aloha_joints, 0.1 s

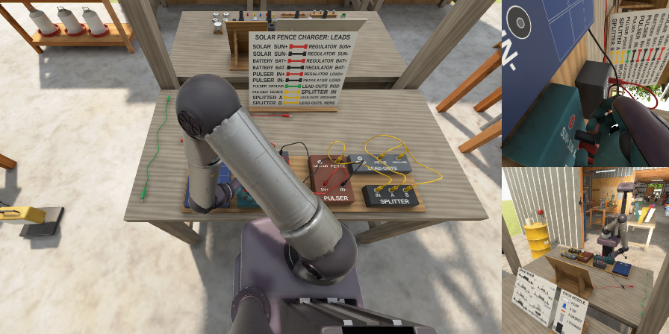R joints -51 54 14 119 115 -73 -69, 292 131 915, -13 -78 -62, 99 -14 -4, 14, tips 18 26 108, 17 68 108, 6 43 73, -10 40 63, -22 39 57. Torso joints 776. Base. Head 0 62. Camera 6 156 1642, 47 0 -88, 0 -100 0
[-0.886, 0.934, 0.248, 2.080, 2.001, -1.268, -1.211, 0.15, 0.018, 0.026, 0.108, 0.017, 0.068, 0.108, 0.006, 0.043, 0.073, -0.010, 0.040, 0.063, -0.022, 0.039, 0.057, 0.776, 0.000, 0.000, 0.000, -0.001, 1.081]

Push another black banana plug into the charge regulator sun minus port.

[-0.884, 0.931, 0.248, 2.083, 2.001, -1.267, -1.213, 0.15, 0.017, 0.026, 0.107, 0.017, 0.067, 0.108, 0.006, 0.044, 0.075, -0.010, 0.041, 0.068, -0.022, 0.039, 0.058, 0.776, 0.000, 0.000, 0.000, -0.001, 1.081]
